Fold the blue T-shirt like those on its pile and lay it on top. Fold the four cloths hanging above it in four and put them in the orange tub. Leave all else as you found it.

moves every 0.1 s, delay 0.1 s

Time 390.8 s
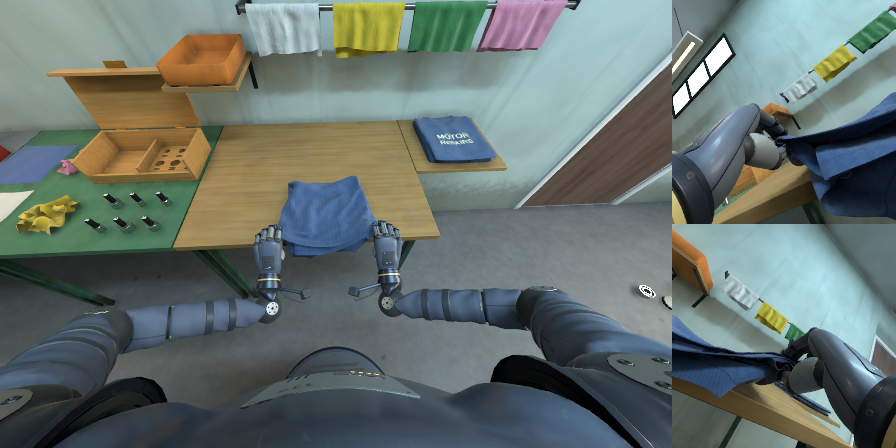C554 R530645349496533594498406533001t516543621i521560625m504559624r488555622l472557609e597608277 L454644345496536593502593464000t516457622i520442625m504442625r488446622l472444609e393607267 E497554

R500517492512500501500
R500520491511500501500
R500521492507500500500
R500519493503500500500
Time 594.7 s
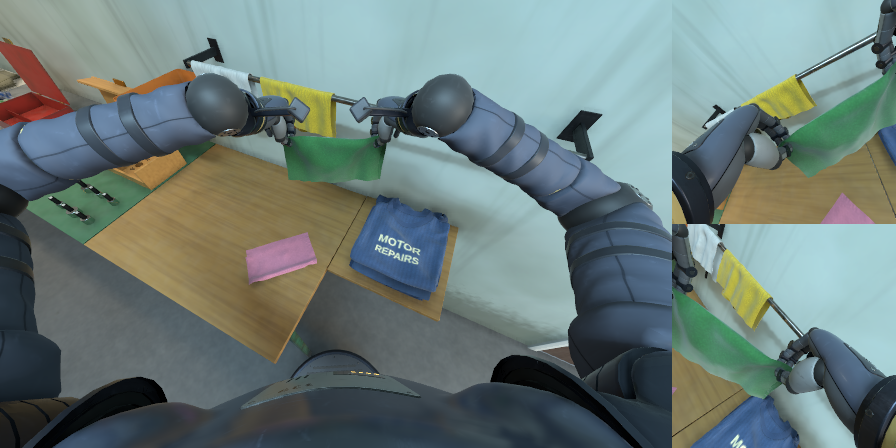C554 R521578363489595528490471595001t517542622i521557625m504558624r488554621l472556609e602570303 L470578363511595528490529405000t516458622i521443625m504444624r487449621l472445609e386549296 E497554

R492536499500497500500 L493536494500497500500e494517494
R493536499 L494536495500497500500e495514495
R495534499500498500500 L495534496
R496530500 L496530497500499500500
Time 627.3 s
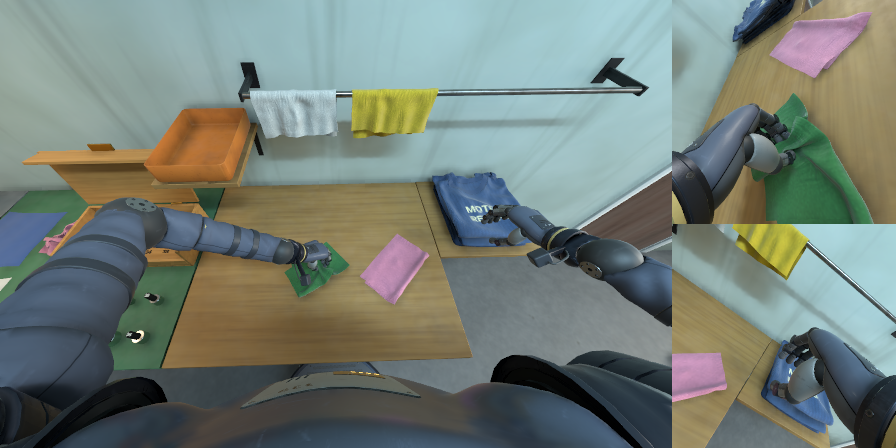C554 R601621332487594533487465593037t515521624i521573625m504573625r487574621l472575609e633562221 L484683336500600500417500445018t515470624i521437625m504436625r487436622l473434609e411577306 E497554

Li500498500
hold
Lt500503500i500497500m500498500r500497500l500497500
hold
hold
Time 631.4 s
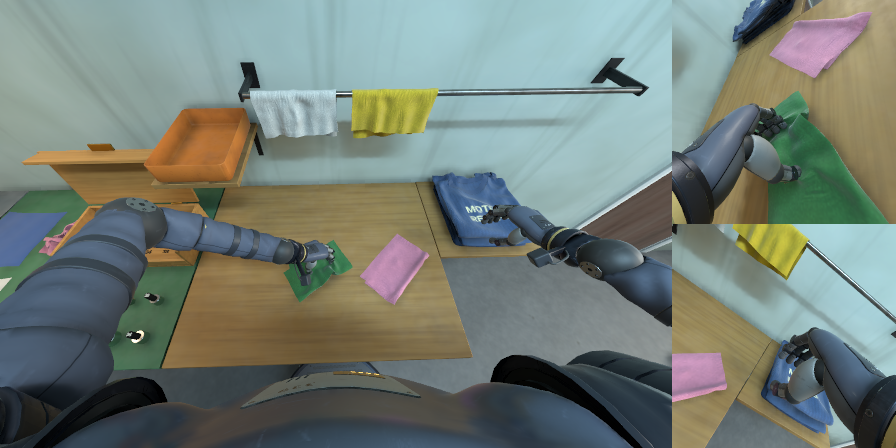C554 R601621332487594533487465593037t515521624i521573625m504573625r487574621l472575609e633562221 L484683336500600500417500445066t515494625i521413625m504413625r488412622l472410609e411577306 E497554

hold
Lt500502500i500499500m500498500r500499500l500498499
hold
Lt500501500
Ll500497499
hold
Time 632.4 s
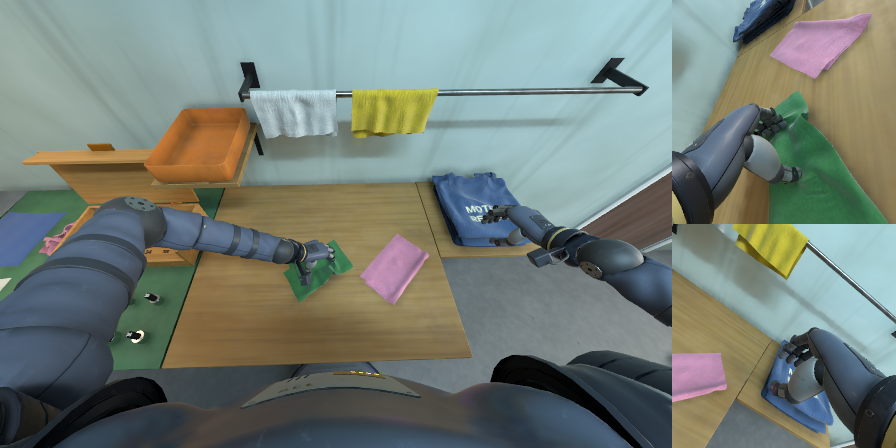C554 R601621332487594533487465593037t515521624i521573625m504573625r487574621l472575609e633562221 L484681336500600500417500445069t515495625i521411625m504411625r488411622l473410609e411576306 E497554

L501481500t501488500i500507500m500503500
L504480502t501483499i499509500m500505499r500504500l500503500
L506482504t500501500i500501500m500501500r500502500l500502500
L510485507t500498500i500503500m500503500r500506500l500506500
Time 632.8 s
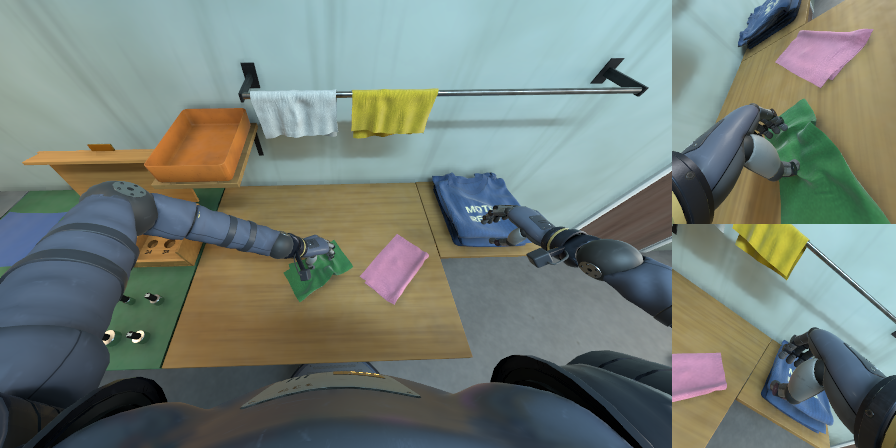C554 R601621332487594533487465593037t515521624i521573625m504573625r487574621l472575609e633562221 L485674336500600500417500445050t516482624i521419625m504415625r488416622l473415609e410570308 E497554

L514488509t499505500i501500500m500504500r500502500l500502500
L516491511i500501500
L516493511t500501500i500501500m500503500r500499500l500499500
L514494510t500496500i500502500m500499500
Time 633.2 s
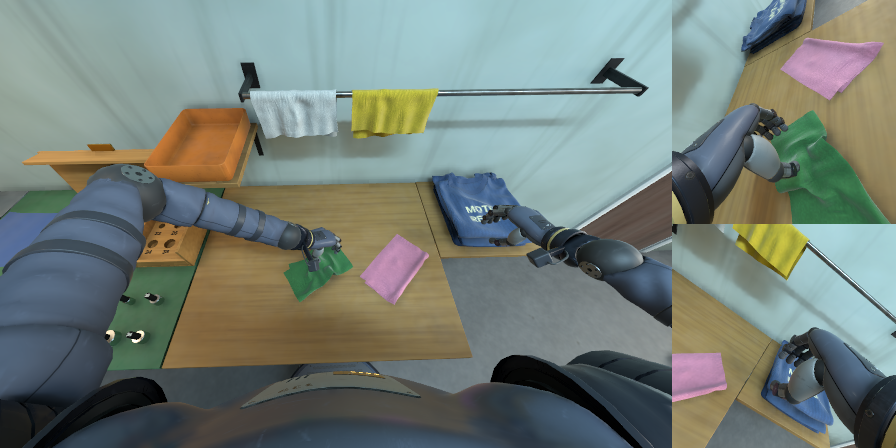C554 R601621332487594533487465593037t515521624i521573625m504573625r487574622l472575609e633562221 L492669341500600500417500445053t515487624i521419625m504419625r488419622l473417609e418563312 E497554

L513496508t500491499i500504500m500501500r500501500
L509497507t500498500i500501500
L507499504t500503500m500502500
hold
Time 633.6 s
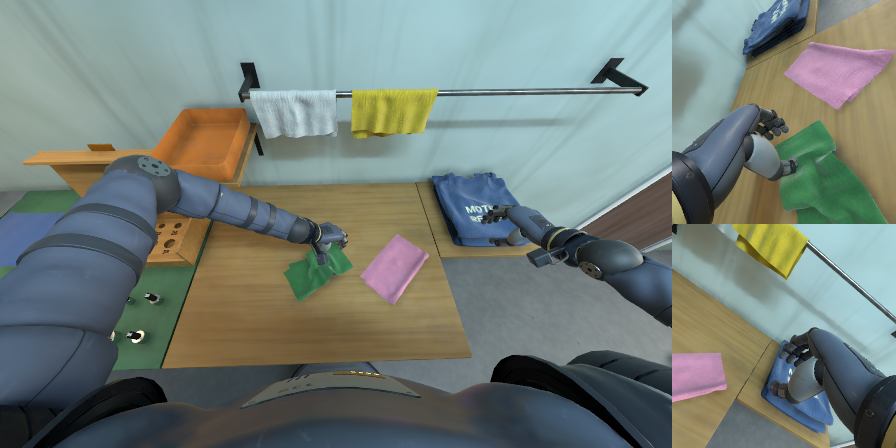C554 R601621332487594533487465593037t515521624i521573625m504573625r487574621l472575609e633562221 L496667344500600500417500445046t515482624i521422625m504419625r488420622l473418609e422562314 E497554

L501500500
hold
hold
R493503500500499500500e499507501 L497498498500497499500
R486507500500498501500e498513502 L494497495500493497500t500499500r500501500l500501500
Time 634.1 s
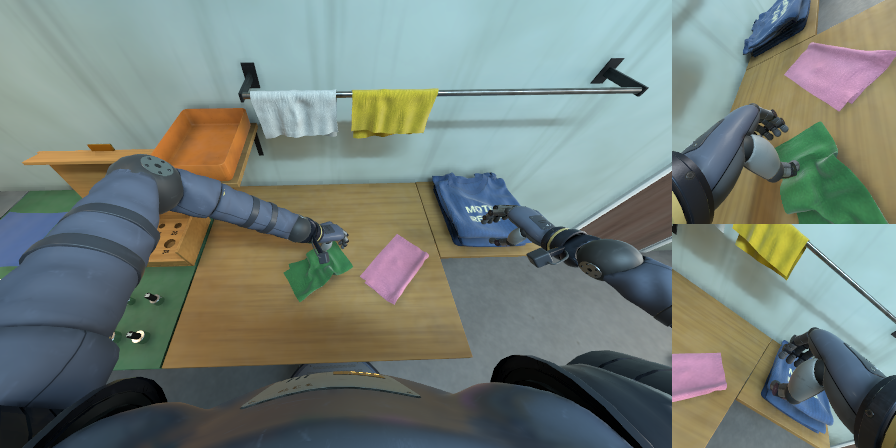C554 R600622332487594533486466593037t515521624i521573625m504573625r487574621l472575609e633563221 L496667344501600500418500443050t515486624i521421625m504420625r488420622l473418609e422562314 E497554

R477510500500496501500e496521502 L491496492501490495500m500501500
R471513500501495501500e495523505 L488495490502488494500m500500501
R468515500501495502500e496521508 L486495489502486494500m500501500
R468516500501495502500e496520509 L487495490502486494500r500501500l500501500
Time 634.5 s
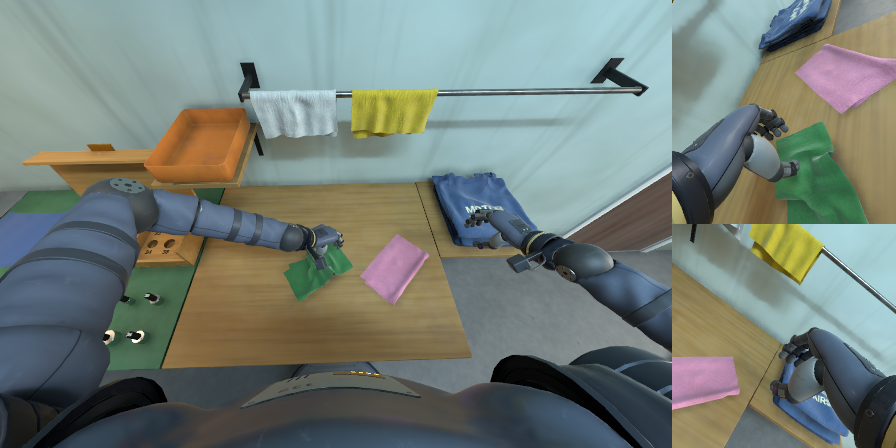C554 R590627332484593533482465592037t515521624i521573625m504573625r487574621l472575609e632570222 L493665340507600502427507432049t515485624i521421625m504420626r488421622l473419609e411569309 E497554

R468516501501494502500e495521509 L489496490502486494500i500501500
R468516501501494502500t500499500l500501500e493522509 L489497489502486494500
R468516501501495501500 L489497488502485495500t500495500i500503500m500501500
R468516500501495501500 L489498488502485495500t500499500i499500500m500500501r500501500
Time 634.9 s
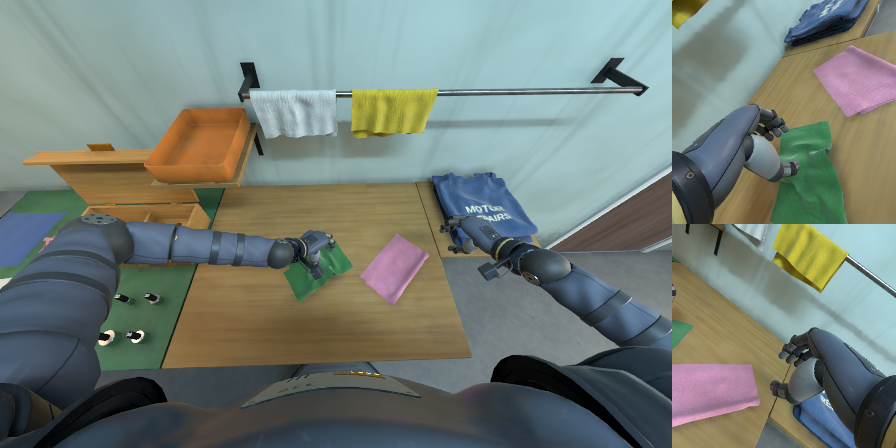C554 R574635333479592532475463589038t515520624i521573625m504573625r487574622l472576610e628583227 L487663335515598508447515417047t515484624i521422625m504421625r488421622l473419609e397581296 E497554

R468517500501494502500 L489499488502486495500t500496500i500502500m500501500
R468518500501494502500 L490499488503486496500t500501500i499500500m500501500l500501500
R468518501500495501500 L491499488503485497500i501500500
R467517501500495501500 L491500488503485497500m500501500
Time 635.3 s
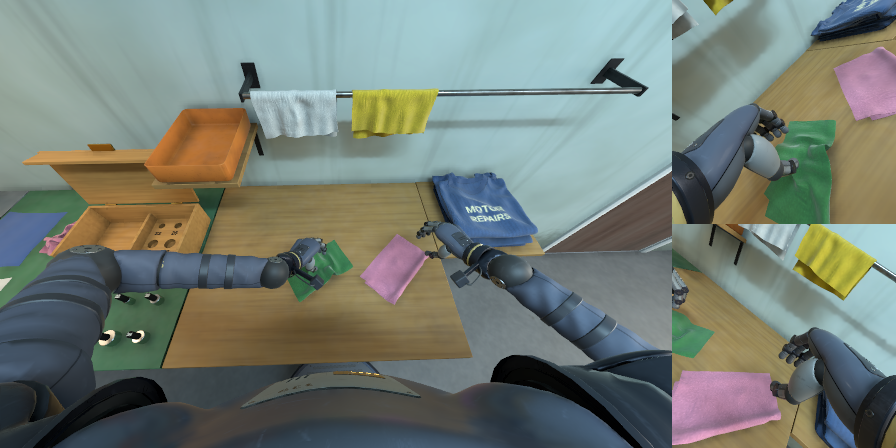C554 R560642333474591531468461587038t515520624i521573625m504573625r487574621l472576609e622594231 L483663331519597516468522408044t515482624i521423625m504422625r488422622l473420609e392590287 E497554

R467517501501494502500 L491500488504485497500
R467518501501494501500i500501500r500501500 L492500487504485498500t500499500i500501500r500501500l500501500
R467518501501495501500 L493500487504485499500t500499500m500501500
R467518501501495501500 L494500488504485499500e506516490
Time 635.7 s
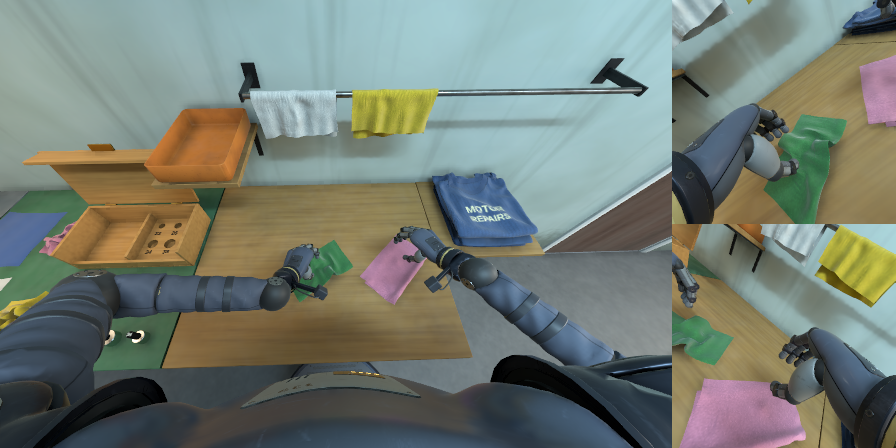C554 R547649334471591530462460584038t515520624i521574625m504573625r487574622l472576609e617601235 L479662326518595524487527405044t515483624i522423625m504423625r488423622l473421609e392596281 E497554

R468517501501494501500 L495501487504485500500e508516492
R468515501501494501500 L495503487504485501500t500499500r500501500l500501500e511517491
R469513500501495501500 L496504488504485501500e513518491
R469512500501495500500m500501500 L497504488504485501500
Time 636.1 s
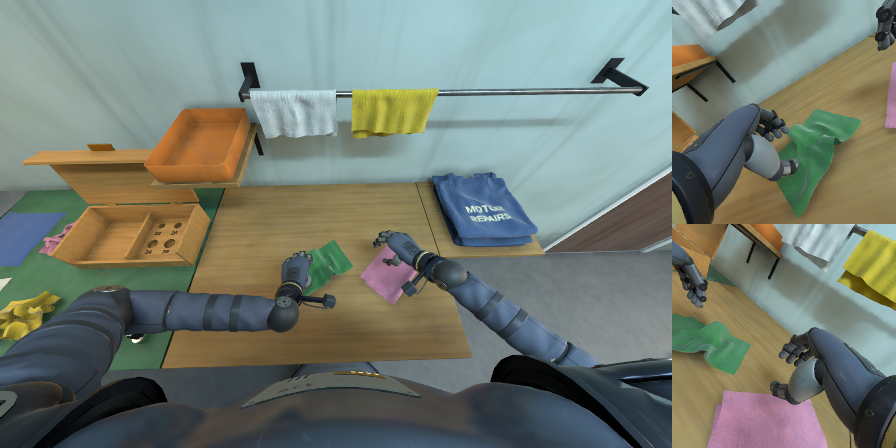C554 R533656334467590529456458580039t515520624i521574625m504573625r487574622l472576609e610609239 L477663321511593534509533406043t515482624i521424625m504424625r488423622l473422609e395603276 E497554

R469512500500495500500 L496506487504485501500i500501500m500501500
R469512501500495501500 L497507487504485501500r500501500
R469514501501495501500 L497508488504485502500t500495500i500503500m500501500
R470516501501495500500 L497511488504485502500t500499500i500501500l500501500
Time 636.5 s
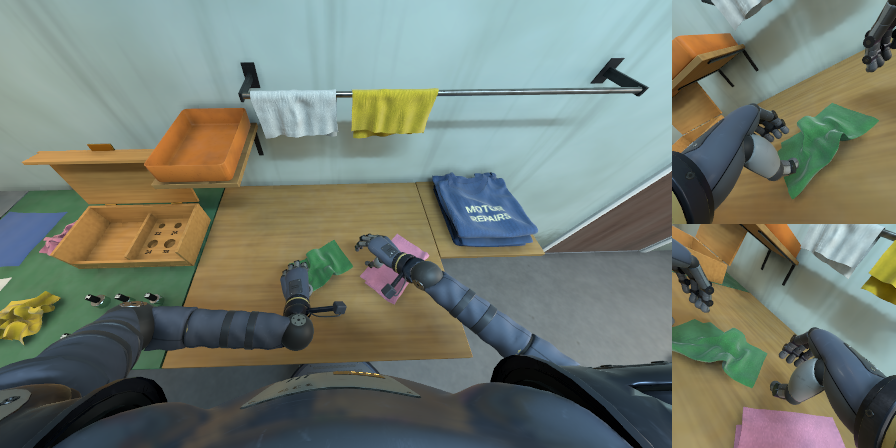C554 R517662335464589527450457575039t515520624i521574625m504574625r487574622l472576609e600617246 L475666315500591542532539414041t515481624i521425625m504425625r488424622l473422609e404613270 E497554

R471522502501496500500 L497515489503487501500t500495500i500503500m500502500e519515491
R474527503501496501500t500499500 L496519490503489501500t500502500i499500500m500501500e517512492
R483531502 L496524495502493501500i500499500
R493530503 L497526499
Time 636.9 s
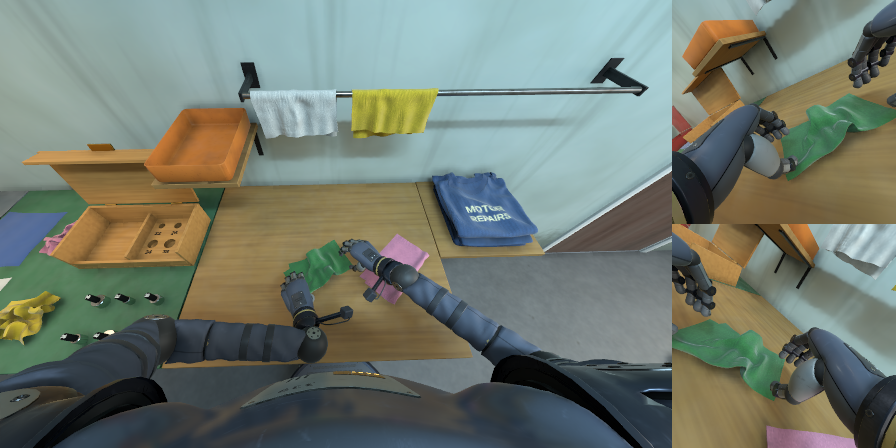C554 R507674336462589526446456572040t515520624i521574625m504574625r487574622l472576609e592621252 L473674312492589545544544422038t515480624i521426625m504426625r488425622l472423609e411619266 E497554

R499524502 L498522502
R500515501 L500516502
R500508500 L500509501
hold
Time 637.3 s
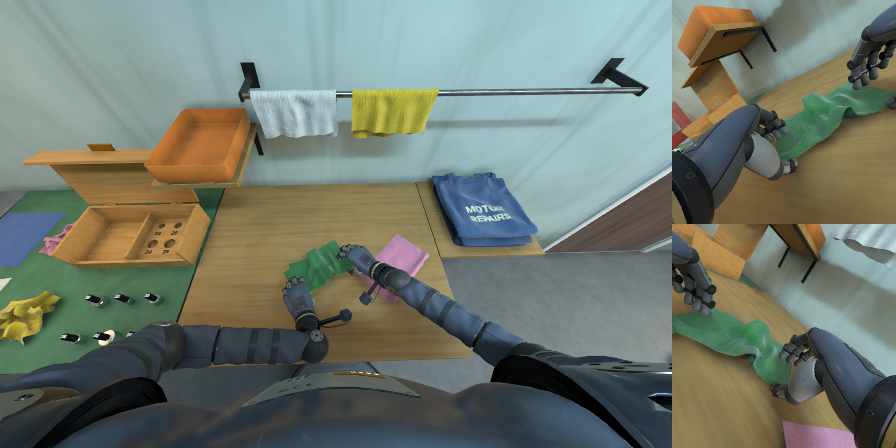C554 R506680336462589526446456572039t515520624i521574625m504574625r487574622l472576609e590621254 L472681312492589545545544422038t515479624i521425625m504426625r488425622l472423609e413620265 E497554

hold
Lt500504501
R500502501499500499500t501497501 L499502501499500500500
R500503501498500498500 L499502501498500499500t500505501
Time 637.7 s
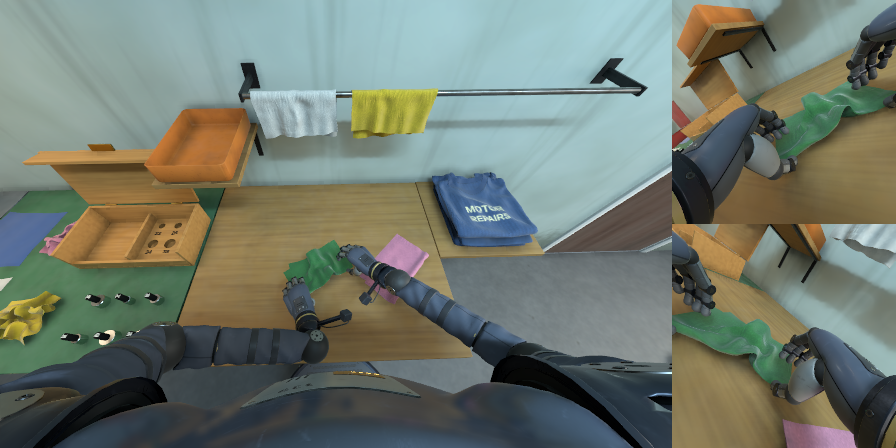C554 R506681336462589526446456572038t515521624i521574625m504574625r487574622l472576609e590621255 L472681312492589545545543422037t515478624i521425625m504426625r488425622l472423609e413620265 E497554

R500503501496500497500 L498502502495500498500i500501500r500501500l500501500
R499503501494501495500 L498503503492500497500t500506501
R498503502492501493500t500498501m500499500 L499503503491500496500
R498504501491500492500t499497501 L498504502490500496500e493495506
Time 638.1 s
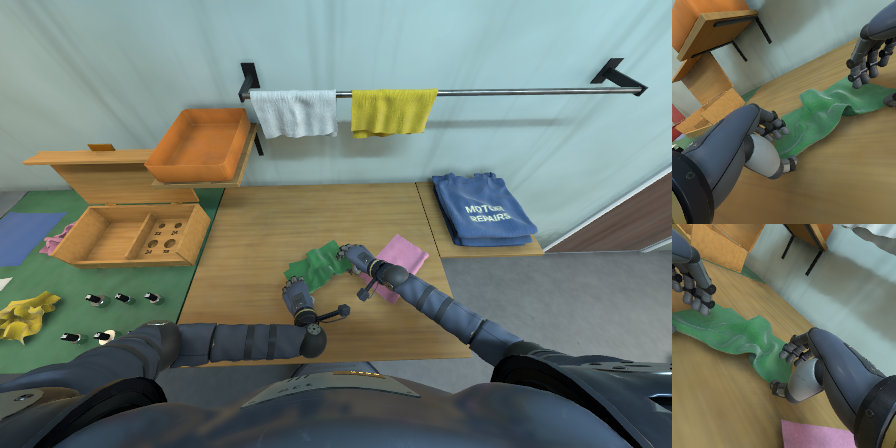C554 R506681337467592520444464575037t515522624i521574625m504574625r487574622l472576609e589622255 L472681313495593537546535419037t515478624i521426625m504426625r488425622l472424609e411619265 E497554

R499504501491500492500t500496501 L498504502489500496500t500507501
R499504501492500493500 L499504502490500496500
R499504501493500493500t500494501i500499500r500499500 L499504501491500496500t499508501m500501500r500501500
R500503501495501495500 L499503500493500497500
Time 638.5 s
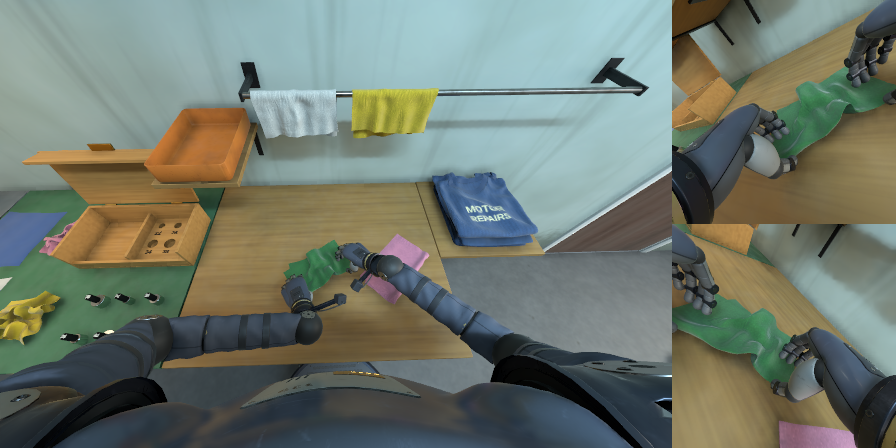C554 R506682337478597508441479578036t515523624i521574625m504573625r487574622l472576609e586622258 L472682313501597524548520415036t515477624i521426625m504426625r488425622l472424609e408617267 E497554

R500503500496501496500t500494500 L500503500495500498500t499509501
R501503499t500493500
Lt499509501
hold
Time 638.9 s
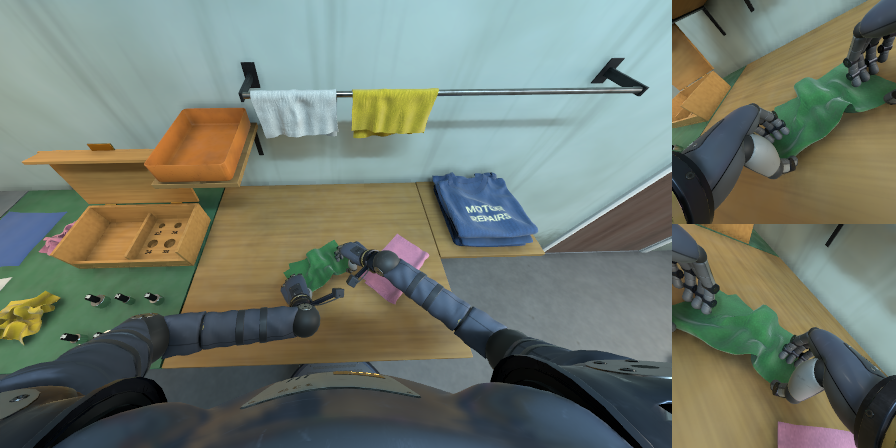C554 R506682337482598504441486579038t515521624i521573625m504573625r487574622l472576609e584623261 L472682314504598518549514414037t515479625i521426625m504427625r488426622l472424609e407616267 E497554

Rt500494501 L500502498t499509500
Rt500499501i500498500m500498500r500498500l500498500 Lt500504500r500503500l500503500
R501502500t500503500m500499500 L500503499t500495500i500503500m500501500
Rt501509498i500496499m500497499r500497500l500496500 L499502500t501489498i500505499m500503499r500503500l500504500
R500502501t501514497i500493499m500496499 L498502502t501484497i499507499m500504499
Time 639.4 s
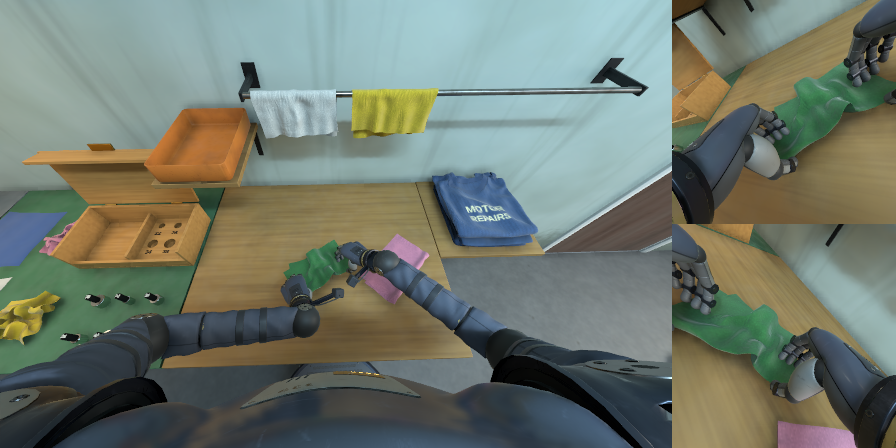C554 R506682337482598504441486579035t515522624i521571625m504572625r487572621l472575609e584623261 L472682313504598518549513414036t515479624i521428625m504427625r488429622l472426609e406616268 E497554

R499501502t501510498i500495499r500497500l500496500 Lt501489498r500503500l500503500
R498500503t500509498i500495499m500497499r500495500l500495500 L499500503t500491498i500505499m500503500r500504500l500504500
Rt500503500i500497500m500497500r500494500l501494500 L499499502t500493498i500505499m500504499r500505500l500505500
R499499501t499492502i500504501m500502501r500496500l501497500 L499499501i500505499r500504500l500504500
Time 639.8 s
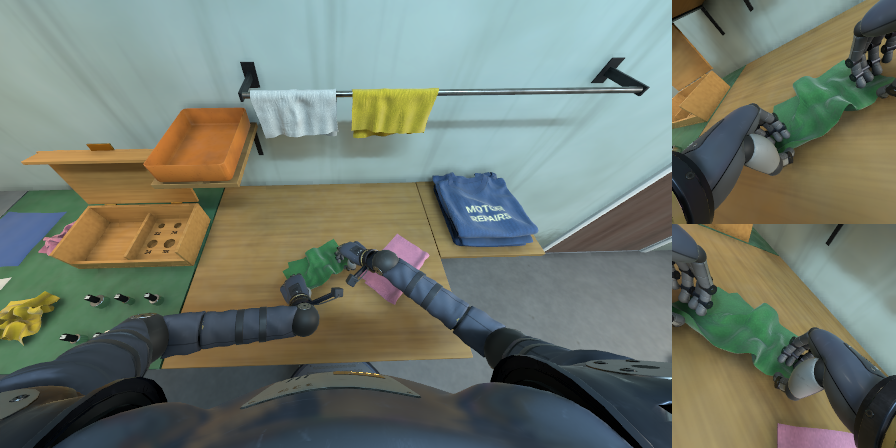C554 R505683338482598504441486579017t516535622i521565624m504568624r487567622l472569610e583623261 L471683314504598518549514414016t516464622i521435624m504432624r488433622l472430609e406616267 E497554

R499499501t500497502i500501501m500500501l500498500 L499500501t500496499m500504500r500504500l500504500
R498500502t500505499i500497500m500498500r500498500l500498500 L499500502t500497500i500503500
Rt501513497i500493499m500496499 L499500502
R499500502t501511497i500494499m500496499r500498500l500498500 L499500502t500497500i500503500m500503500r500502500l500502500
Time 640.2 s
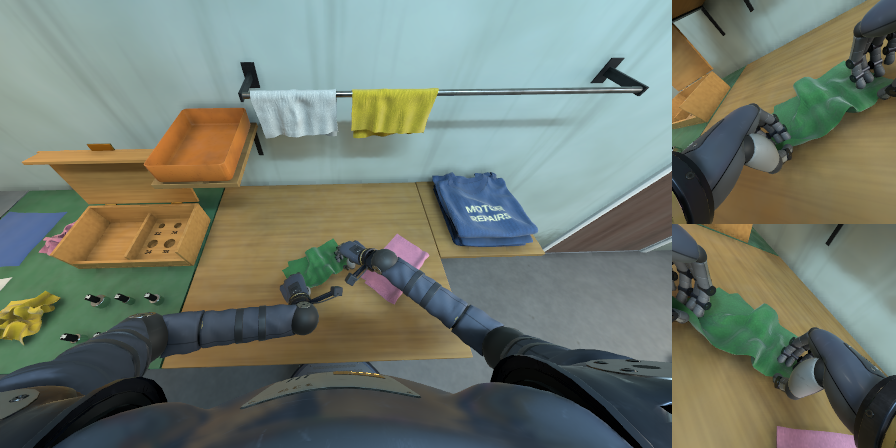C554 R505683338482598504441486579013t516537622i521563624m504566625r488563621l472565610e582623262 L471682315504598518549514414005t516458620i521440624m504436624r488437622l472435609e406615267 E497554

R499500502t501507498i500495499m500496499r500498500l500498500 L499500502t500497500r500503500l500503500
R498500502t500504499r500497500l500498500 L499500502i500503500m500503500r500503500l500503500
Rt500503499i500497499m500497500l500498500 L498500501t500497499i500503499m500503499r500503500l500503500
R499500501t500503499i500497499r500498500l500498500 L498500501t500497499i500503499r500503500l500503500
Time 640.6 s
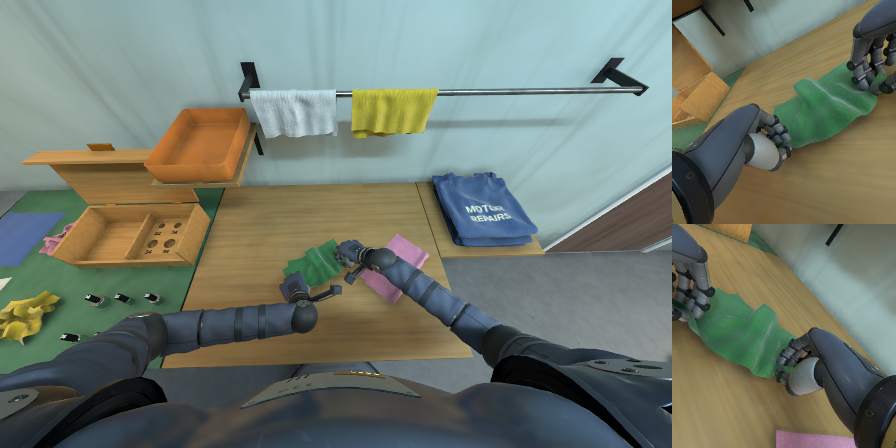C554 R504683339482598504441486579003t517543621i521559624m504562624r488560622l472563610e582623262 L470682316504598518549514414001t516457621i521442624m504439624r488440622l472438609e405615268 E497554

R499500502m500498500r500498500l500498500 L499500502t500496499i500503499m500503500
R498500502t500504500m500498500l500498500 L499500502
R499500502i499497500 L499500502i500504499r500501500
Rt500504499i499496499r500499500l500499500 Lt500496499i500505499m500501500r500502500l501501500
